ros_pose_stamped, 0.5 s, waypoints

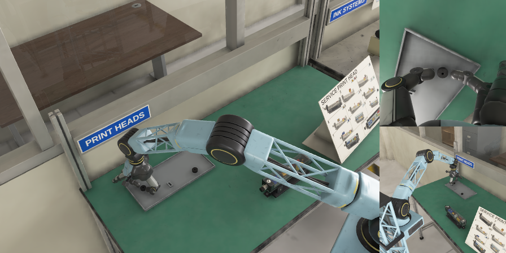R 929 144 12, 3 0 -100, 100 9 3, 33, tips 0 -29 158, 30 125 157, 0 27 160, -30 122 159. Base. Camera 107 789 1279, 47 -56 -68, -81 -57 -8
pose: {position: {x: 0.9293, y: 0.1443, z: 0.0124}, orientation: {x: 0.675, y: 0.737, z: 0.010, w: 0.010}}
gripper: {position: 0.0327}
thumb: {thumb_x: 0.0000, thumb_y: -0.0293, thumb_z: 0.1579}
index: {index_x: 0.0303, index_y: 0.1248, index_z: 0.1567}
middle: {middle_x: 0.0000, middle_y: 0.0268, middle_z: 0.1602}
ring: {ring_x: -0.0303, ring_y: 0.1224, ring_z: 0.1591}
base: {forward: 0.0000, left: 0.0000, turn_left: 0.000}

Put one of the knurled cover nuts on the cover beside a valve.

pose: {position: {x: 0.9295, y: 0.1445, z: 0.0085}, orientation: {x: 0.675, y: 0.737, z: 0.012, w: 0.011}}
gripper: {position: 0.0220}
thumb: {thumb_x: 0.0000, thumb_y: -0.0272, thumb_z: 0.1580}
index: {index_x: 0.0303, index_y: 0.1251, index_z: 0.1567}
middle: {middle_x: 0.0000, middle_y: 0.0206, middle_z: 0.1602}
ring: {ring_x: -0.0303, ring_y: 0.1244, ring_z: 0.1572}
base: {forward: 0.0001, left: 0.0000, turn_left: 0.000}
